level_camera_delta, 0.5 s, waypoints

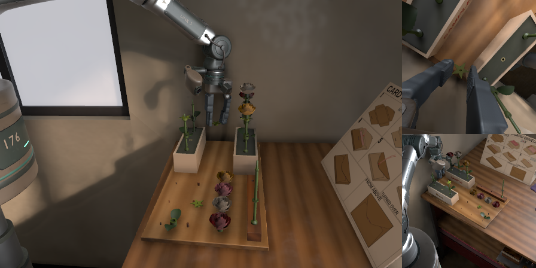R 21 373 918, -9 99 -8, -96 -11 -25, 32. Base. Camera 1302, -2 41 91, 100 4 0

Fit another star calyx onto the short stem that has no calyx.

R439360503500511499496 B500500500
